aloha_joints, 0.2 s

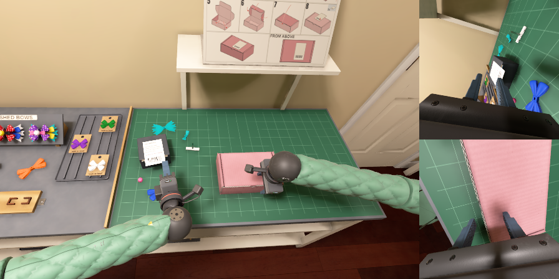R joints 44 36 -76 121 39 -92 -14, 577 -43 76, 21 0 -98, 98 3 21, 60. L joints 25 62 -72 130 -35 -79 9, 603 309 146, 94 21 -26, -25 -6 -97, 32. Torso joints 793. Base. Camera 249 224 796, 59 -9 -80, -5 -100 7
[0.443, 1.084, -1.255, 2.277, -0.614, -1.377, 0.162, 0.29, 0.772, 0.623, -1.325, 2.104, 0.688, -1.611, -0.253, 0.54, 0.793, 0.000, 0.000, 0.000]

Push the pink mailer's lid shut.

[0.442, 1.082, -1.254, 2.277, -0.614, -1.378, 0.163, 0.29, 0.771, 0.622, -1.324, 2.102, 0.686, -1.614, -0.245, 0.47, 0.793, 0.000, 0.000, 0.000]
